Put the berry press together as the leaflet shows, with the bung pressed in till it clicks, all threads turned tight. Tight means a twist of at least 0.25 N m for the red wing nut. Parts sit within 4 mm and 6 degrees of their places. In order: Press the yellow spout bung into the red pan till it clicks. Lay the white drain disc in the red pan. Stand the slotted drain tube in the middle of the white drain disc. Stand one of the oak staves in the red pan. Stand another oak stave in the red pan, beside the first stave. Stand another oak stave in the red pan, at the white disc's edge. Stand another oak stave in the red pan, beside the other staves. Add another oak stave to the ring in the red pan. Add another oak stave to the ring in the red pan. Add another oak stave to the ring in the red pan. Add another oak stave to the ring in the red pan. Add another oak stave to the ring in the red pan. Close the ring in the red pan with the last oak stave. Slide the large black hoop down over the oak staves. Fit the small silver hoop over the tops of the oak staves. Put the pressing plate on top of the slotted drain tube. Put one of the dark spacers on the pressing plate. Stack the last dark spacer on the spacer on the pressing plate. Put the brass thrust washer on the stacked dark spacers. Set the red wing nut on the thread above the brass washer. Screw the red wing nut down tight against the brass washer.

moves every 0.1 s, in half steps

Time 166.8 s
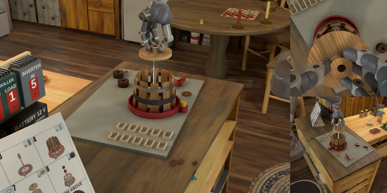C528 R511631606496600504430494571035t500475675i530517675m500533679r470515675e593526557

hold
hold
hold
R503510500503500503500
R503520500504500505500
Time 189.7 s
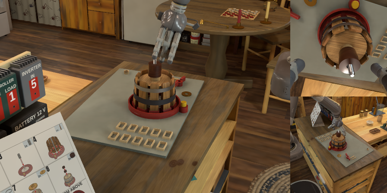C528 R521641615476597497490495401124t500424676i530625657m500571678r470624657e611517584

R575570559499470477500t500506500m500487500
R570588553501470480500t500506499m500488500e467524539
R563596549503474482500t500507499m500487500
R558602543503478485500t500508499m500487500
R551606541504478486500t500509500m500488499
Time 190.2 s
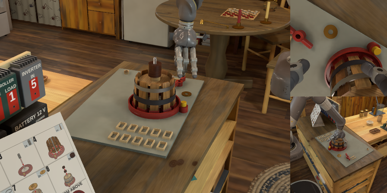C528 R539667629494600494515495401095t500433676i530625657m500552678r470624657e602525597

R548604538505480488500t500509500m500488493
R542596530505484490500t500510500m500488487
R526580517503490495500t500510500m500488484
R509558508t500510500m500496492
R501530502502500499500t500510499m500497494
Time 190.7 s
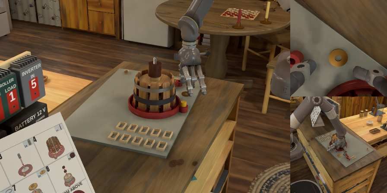C528 R547688635501600496525496403066t500446676i530625657m500536662r470624657e592537608

Rt500512492
Rt500512488
R502502499t500512484
Rt500508494i500499501m500497499r500500501
Rt500498501i500499500m500501500
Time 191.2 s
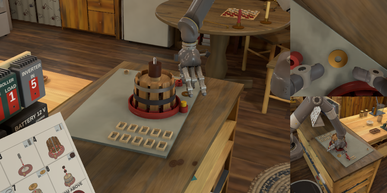C528 R547688635501600497525497403047t500463662i530624657m500533660r470625656e591537607

R500510500t500499499i500500499m500501500
R500534500t500501498i500501500m500499500r500499501
R499552498t500504500i500498503m500493498r500497503
R499552498t500500499i500501500m500500501r500500499
R500538500t500500498m500502501r500501499
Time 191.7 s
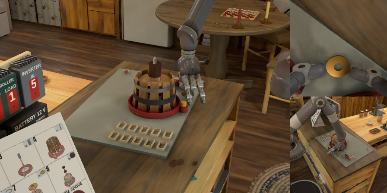C528 R547698634501600497525496403044t500464661i530624657m500531659r470623659e587543611

R500518500t500500496i500501499r500502498
R502508499t500499498
hold
Rt500504500m500495500
hold
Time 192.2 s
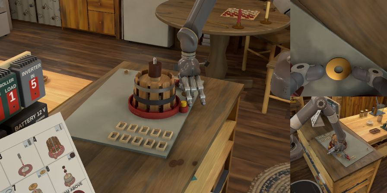C528 R547699635501600497525497403045t500464658i530624657m500532660r470625657e586544611

Rm500495500
Rt500503500m500495500
Rt500506500m500495500
Rt500506500m500495500
Rm500501500
Rt500500499m500498499
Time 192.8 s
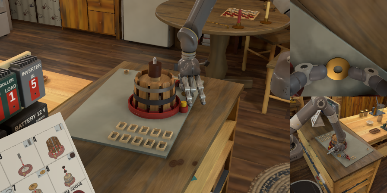C528 R547699635501600497525497403035t500469658i530625657m500527661r470625657e586544611

Rt500502498i500495504m500494497r500495504
Ri500493506r500493506
Ri500493506m500493498r500493506
Ri500492506m500494498r500492506
Ri500492506r500492506
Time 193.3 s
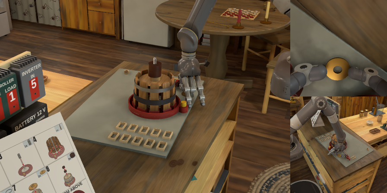C528 R547699634501600497525497403035t500468657i530615664m500526660r470616664e586544611

Ri500492506r500492506
Ri500492505r500492505
R498494501i500493505r500492505
R498468501e514472480
R500440500t500503499i500495502r500492505e528454468
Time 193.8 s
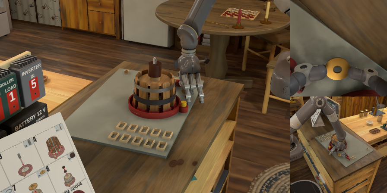C528 R547694635501600497525496403034t500468658i530606671m500526660r470607670e588542610

R496410495i500499500r500493504e543440458
R491394492
R480390486i500497501
R469394476
R456402464
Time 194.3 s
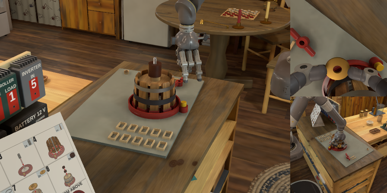C528 R543668631500600497525497403034t500468658i530601673m500526660r470601674e599527598

R444410456
R434420451
R427428446
R423436442499500498500
R422442440
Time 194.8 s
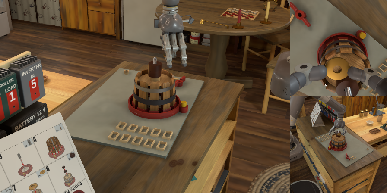C528 R522644616501600497525496403034t500468658i530600673m500526660r470601674e601523589

R423446442
R434458448
R458494467
R481524487500500500500
R496522498
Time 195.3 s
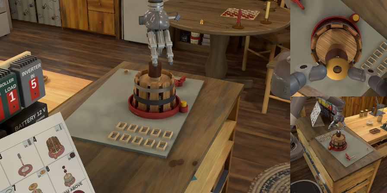C528 R510640606502600497525496403034t500468658i530600673m500526660r470601674e594526586

R500508500
Re501498492
hold
hold
R501512502
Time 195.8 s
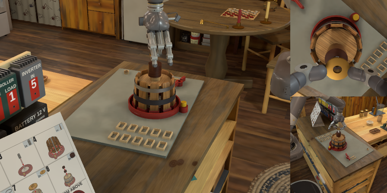C528 R510640606501600497525496403034t500468658i530600673m500526660r470601674e594527585

R501522502
R500530500
R498532501
R500532500
R500528500
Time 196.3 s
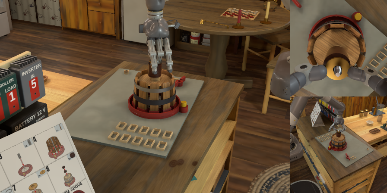C528 R510648606502600497525496403034t500468658i530600673m500526660r470601674e591529586

R500518500
hold
hold
hold
Rt500501502i500499501m500498502r500499501
Rt500490511i500497502m500512513r500497502
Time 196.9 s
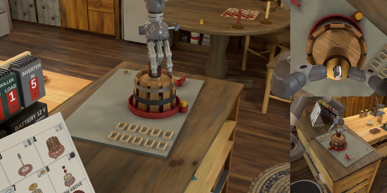C528 R510649606501600497525496403034t500468658i530600673m500525660r470600674e590529586

Rt500465521i500494503m500538520r500493503
Rt500450519i500492504m500553517r500491504
Rt500447510i500493503m500549507
Rt500467499
hold
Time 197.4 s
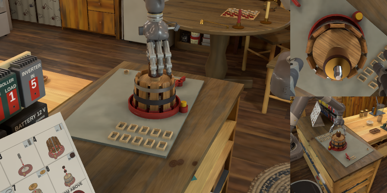C528 R510649606502600497525496403144t500414678i530591678m500582680r470592678e590529586

Rt500493497m500508498r500499500
hold
R500488500t500497499
R500460500
R506438510500514500500t500509500i500491500m500492500r500492500
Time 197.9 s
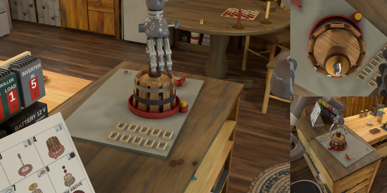C528 R510645606501600497525496403152t500407676i530591678m500590678r470590678e592528586

R518430527498538501500t500512500i500487500m500488500r500488500
R528442547497560503500t500511500i500488500m500489500r500489500
R535468559495578504500t500509499i500489499m500490499r500490499
R538492565497588505500t500507500i500489500m500489500r500489500
R539500567498590504500t500507500i500488500m500489500r500489500
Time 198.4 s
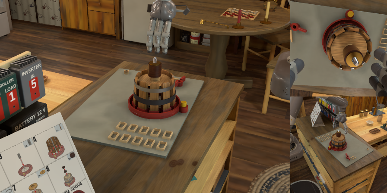C528 R517632619495600495465494406127t500422676i530572678m500573678r470573678e602522585

R542504567498590504500t500507500i500488500m500489500r500488500
R542508567500588506500t500507500i500488500m500489500r500489500
R539518567502588506500t500508499i500488500m500489500r500489500
R538524565502590506500t500508499i500488500m500489500r500488500
R538532562504590505500t500509499i500488500m500488500r500488500e494500490
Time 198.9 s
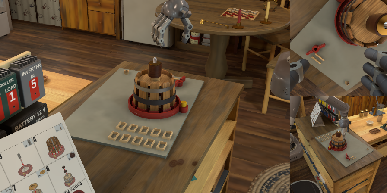C528 R527635636489599501410490458103t500431676i530556678m500558678r470558678e606520585

R539542564504590505500t500510500i500488500m500488500r500488500e481506490
R536558564505588503500t500510500i500488500m500488500r500488500
R536576564505584503500t500511500i500488500m500488500r500488500
R530592553504572502500t500511500i500489500m500488500r500488500
R521604540506552500500t500511500i500495500m500495500r500495500
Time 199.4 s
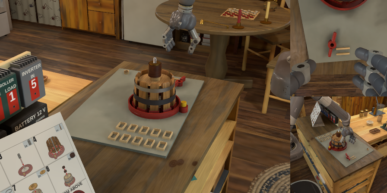C528 R538653655492599514411487544069t500446676i530537678m500539678r470539678e595526586

R511610522504530499500t500512500i500495500m500494500r500495500
R504612507503512500500t500512500r500496500
R502600499501502502500t500512500
R500578497t500501500i500498500
R500550497t500503499i500497499m500497499r500497499
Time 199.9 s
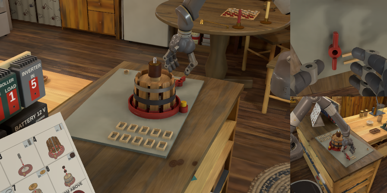C528 R540679659495598517419486556049t500461676i530532678m500533678r470533678e581539593

R499522498t500501500i500501500m500499500r500499500
Rt500505500i500499500m500498500r500499500
Rt500506500i500499500m500498500r500498500
Rt500503500i500501500m500501500r500501500
R502518499t500502500
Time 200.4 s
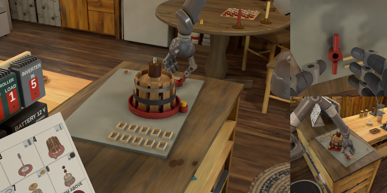C528 R540682658495598517418486556043t500464676i530531678m500531678r470531678e581540594

R502544499500498500500
R502556499
R500550500
R500534497
hold
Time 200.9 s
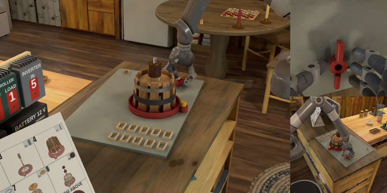C528 R540693658495598517418486555043t500466675i530532678m500532678r470532678e577546598

R500506500
hold
Rt500507500i500492500m500491500r500492500
Rt500511500i500488500m500488500r500488500
Rm500488500r500488500
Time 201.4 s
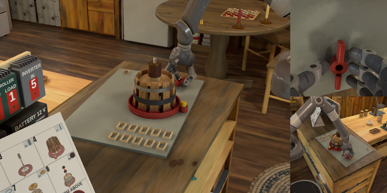C528 R540693658495598516418486555031t500471676i530525678m500526679r470525678e577546598

Rt500511500i500494500m500501500r500495500
Rt500499500i500495500m500502499r500495500
Rt500504498i500499499m500494498r500498499
Rt500513495i500494498m500486497r500493498
Rt500523491i500490496m500482495r500489496
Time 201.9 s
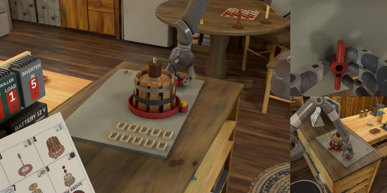C528 R541693658495599516418486555029t500474675i530518677m500526679r470517677e577546599

Rt500526489i500489496m500482494r500489495
Rt500525490m500481494r500491497
Rm500480494
Rr500492497
hold
R499488498
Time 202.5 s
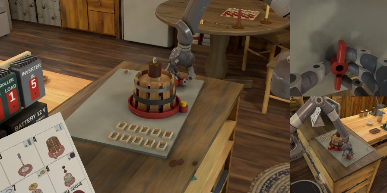C528 R540693658494598517418486555027t500475675i530517676m500526679r470515676e577546599

R499462498
R496434493
R491412484
R481404466
R472408453501500502500
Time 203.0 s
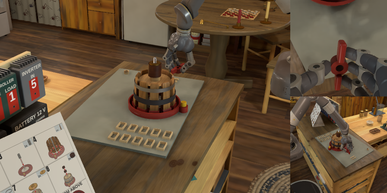C528 R537672653494598517418485555027t500475675i530517676m500526679r470515676e584535589

R467414444e532456427
R465416438
R462418435503500500500
R461422433
R461426430501500502500
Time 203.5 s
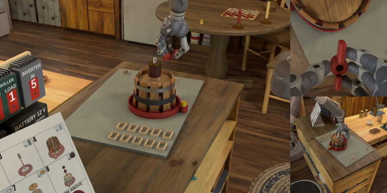C528 R527649635492598519418483555027t500475675i530517676m500526679r470515676e593525572

R459428427501500502500
R455436423501500502500
R452446417501498502500
R452454417504498502500
R451460418
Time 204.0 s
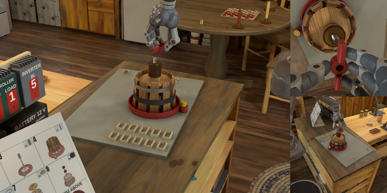C528 R514633613490597522418480553027t500475675i530517676m500526679r470515676e600521561

R462482435501500502500
R480516464
R494530490
hold
hold
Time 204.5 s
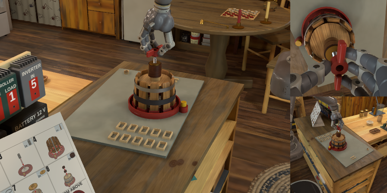C528 R510635606490597522418479554027t500475675i530517676m500526679r470515676e598523557

hold
hold
R500510503503500500500
R501516502506500498500
R502520499
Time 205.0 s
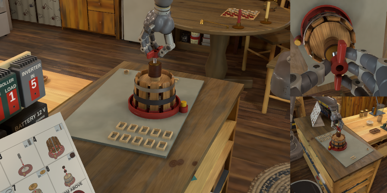C528 R510637606491597524418479553027t500475675i530517676m500526679r470515676e597523556

R500520500
R501518502
R500518503
R500512503500504500500
R500508500500512500500
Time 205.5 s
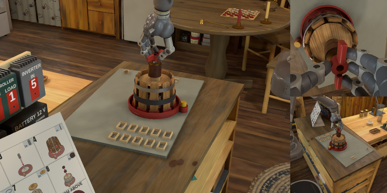C528 R510640606491597524419479555028t500476674i530517676m500527679r470516677e595524556

R498508501501528502500t500522492i500490497m500479493r500490496
R498508501503548500500e474524467
R497508500502570499500e462536459
R496508501502584499500
R497508503503590500500
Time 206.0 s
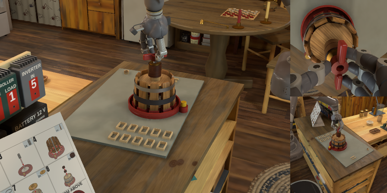C528 R510640606506597524463479591028t500476674i530517676m500527679r470516677e587532549

R497508503503592500500
R497508503502592499500
R498508504502592499500
R498508504502590499500
R498508504502582499500
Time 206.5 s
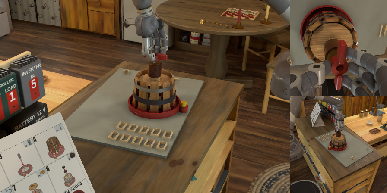C528 R509640606522597512544479587028t500476674i530517677m500527679r470516677e574544547

R500508503500564500500
R501506502500544500500i500490496r500489495
R501506502500522497500
R503506500500508497500
R503506500
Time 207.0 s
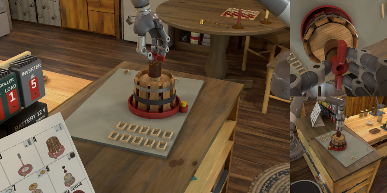C528 R509640606524597505567479572028t500476675i530517676m500527679r470516677e570548548

hold
R503508500t500517494i500492497m500483494r500492496
Rt500506498i500497499m500494498r500497499
R503506500t500499500i500501500m500501500r500501500
R504504502502500499500t500498500i500502500m500502500r500502500
R505502503503500500500t500497500i500503500m500503500r500503500
R507498505506500500500t500496500i500504500m500504500r500504500
R508494506507500502500t500487501i500516501m500510499r500517501
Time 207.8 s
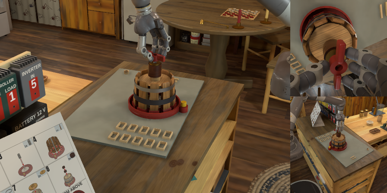C528 R510640607524597507567478571036t500471675i530520677m500530679r470519677e571548547

R508492506507500505500t500476500i500524501m500516499r500525501
R509490508508500506500t500466499i500529501m500522499r500530501
R509488508508500506500t500475499i500524500m500518499r500524500
R507490505508500506500t500489500i500515500e517488477
R507490505508500503500t500500501m500505500
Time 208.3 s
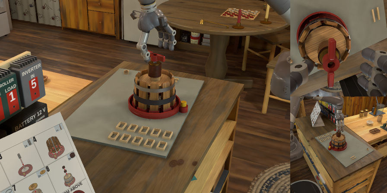C528 R512637609518597514568477569090t500440675i530553678m500553678r470553678e576544542

R505492503507498502500
R496496511504496502500
R487502519501494502500t500501500
R478504532500488500500
R477504544500480500500
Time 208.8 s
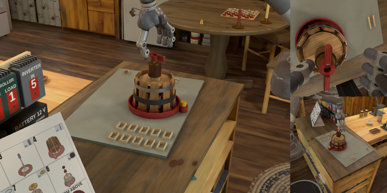C528 R510635612516597518566476571090t500442676i530555678m500556678r470555678e575545543

R491502560500476500500
R511502567500474500500
R532502559500474503500
R549502542501472502500
R556502513500472500500
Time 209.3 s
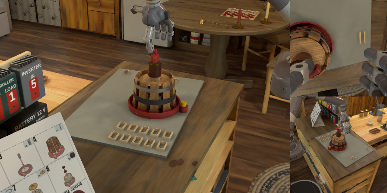C528 R514635629511597522544476586091t500441676i530555678m500556678r470555678e577540551

R555502487500472500500
R542502463500472500500t500502500
R525502447502472499500
R500504436502472499500
R475504434500472500500
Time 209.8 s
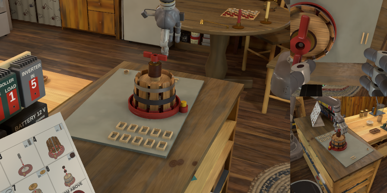C528 R522636619504597524519475595088t500444676i530555678m500556678r470555678e591529547

R450504445500472500500t500499500
R432504464500472500500t500498500
R421504489499474498500
R420504511500474500500t500498500
R432502535500472500500t500498500
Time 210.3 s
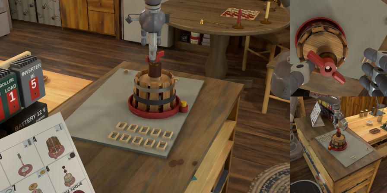C528 R504636611499597525493475597090t500442676i530555678m500556678r470555678e584534547

R448502553498472501500
R471502565500472503500
R496502566500472503500
R524500556500474503500t500502500
R544500542500474503500
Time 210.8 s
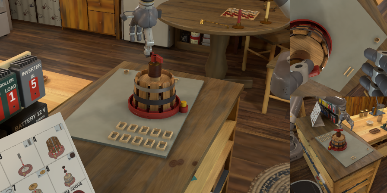C528 R499636626492597523468476592092t500440676i530555678m500556678r470555678e581535559

R556502515500472500500
R557504490500472500500
R550504463500472500500t500501501
R535502443500472500500e552466484
R511502430502472499500
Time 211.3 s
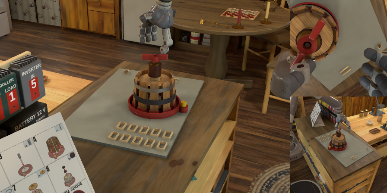C528 R511636622486597520445475580088t500444676i530555678m500556678r470555678e595524560

R487504424502472499500t500499500
R463504429499472498500
R443504446499474498500t500498499
R430504468500474500500
R424504489498472501500
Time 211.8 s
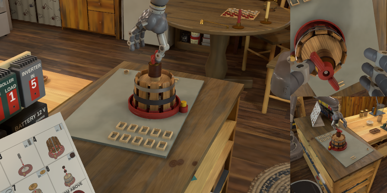C528 R500637605482597516425475562090t500442676i530555678m500556678r470555678e593525558

R432502516498472501500
R445502540498472501500
R466502553498472501500
R491502558498474501500
R520502554500474503500t500502500
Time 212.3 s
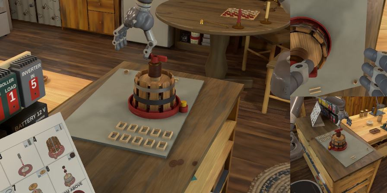C528 R488637613479597511412477542091t500441676i530555678m500556678r470555678e584531568

R542502543501472502500
R559502520501472502500
R567502495500472500500
R562502468500472500500
R552502447500472500500
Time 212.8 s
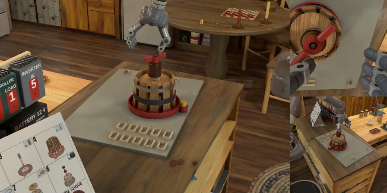C528 R502637617475597504404475515088t500444676i530555678m500556678r470555678e596523574

R531504429499472498500
R509504421499472498500
R482504423500474497500t500498501
R461504433499474498500
R444504453499472498500
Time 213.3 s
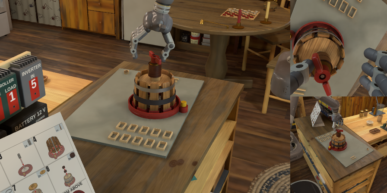C528 R502637597476597498404476488091t500441676i530555678m500556678r470555678e600521571

R436504478500472500500e456526501
R437502504498472501500
R447502524498472501500t500502500
R468502549498474501500t500503500
R491504558498474501500t500503499
